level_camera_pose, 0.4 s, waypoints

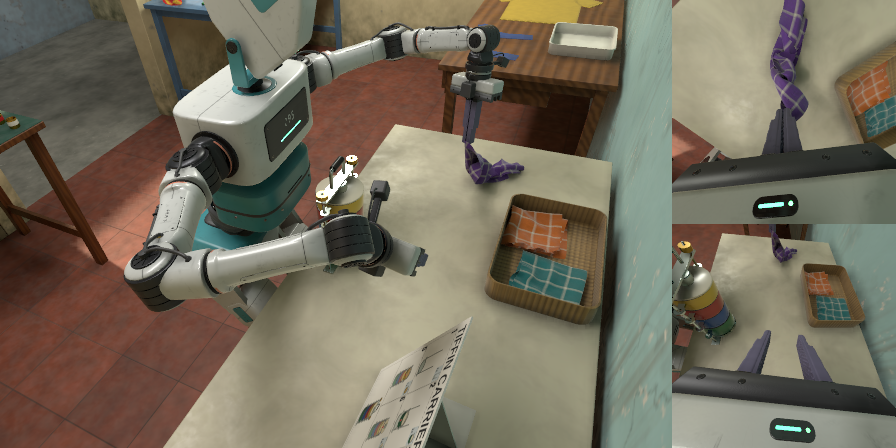R 94 627 613, 40 71 58, 82 0 -57, 49. L 321 701 1116, -6 98 -17, 64 -10 -76, 2. Base. Camera 855, -4 66 75, 100 6 0
R523657403540571558582500443049 L580675529494598483564490424002 B500500500

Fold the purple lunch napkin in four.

L581660527492597475572489432000
